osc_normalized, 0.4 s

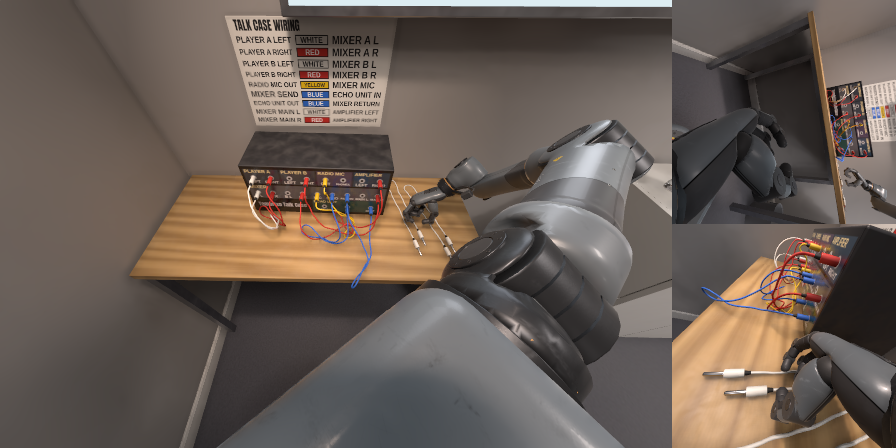R 343 -556 829, -27 24 -93, 80 60 -7, 12, tips 18 26 108, 26 66 109, 6 44 75, -13 40 67. L 84 144 738, 21 -96 20, -87 -9 49, 12, tips 17 -26 108, 26 -66 109, 6 -44 75, -13 -40 67. Base. Head -35 52. Camera 111 -43 1444, 50 -36 -79, -58 -82 0

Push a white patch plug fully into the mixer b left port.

[-0.030, 0.017, -0.036, 0.008, 0.011, -0.014, 0.75, 0.000, 0.000, 0.000, 0.000, 0.000, 0.000, 0.000, 0.000, 0.000, 0.000, 0.000, 0.000, 0.000, 0.000, 0.000, 0.000, 0.000, 0.000, 0.74, 0.000, 0.000, 0.000, 0.000, 0.000, 0.000, 0.000, 0.000, 0.000, 0.000, 0.000, 0.000, 0.000, 0.000, 0.000, 0.000, 0.000]
